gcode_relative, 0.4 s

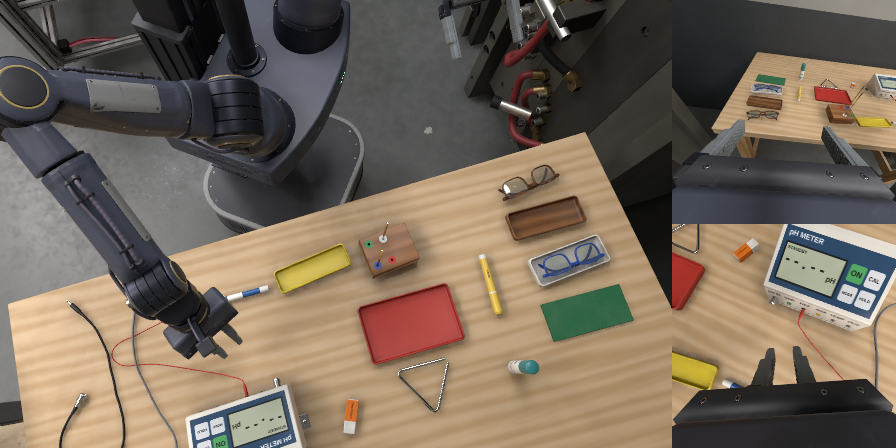R 201 -579 82, 42 -21 -89, -41 -91 2, 25. L 446 76 240, 56 -68 -47, -77 -64 2, 110. Camera 396 -542 1022, -10 25 -96, 93 36 0

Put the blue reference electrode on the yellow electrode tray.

T1 G91 G1 X-18.8 Y21.4 Z2.3 A0.3 B1.9 C16.1 S24.8
T2 G91 G1 X-0.4 Y-0.1 Z0.1
